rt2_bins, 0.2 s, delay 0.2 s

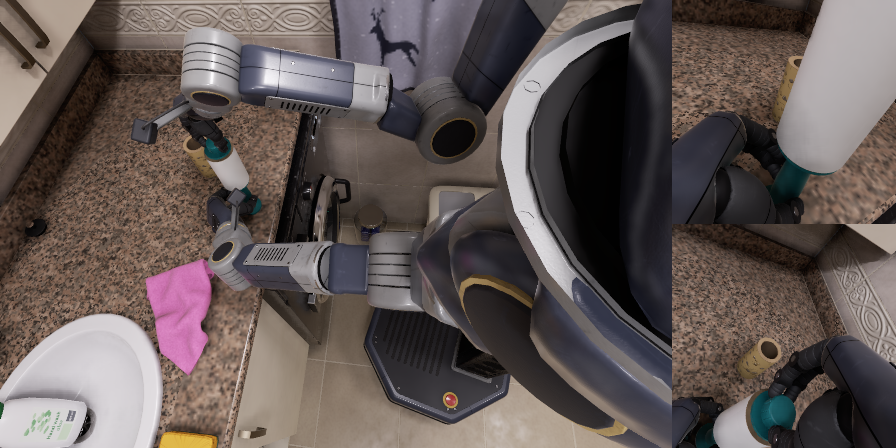R 544 -4 1110, 1 0 -100, 91 -41 1, 21, tips 9 28 123, 25 63 124, 8 67 124, -10 43 56, -22 42 51. L 543 -4 927, -1 -79 -62, -100 2 0, 20, tips 14 -30 123, 25 -63 125, 7 -66 126, -10 -43 56, -22 -42 51. Base. Camera 157 291 1595, 23 -39 -89, -93 -35 -9

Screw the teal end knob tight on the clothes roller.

0 128 128 137 128 128 128 168 129 123 128 128 133 128 128 132 128 128 128 128 128 128 128 128 128 129 128 128 128 172 128 132 128 128 124 128 128 124 127 128 129 129 128 128 128 128 128 128
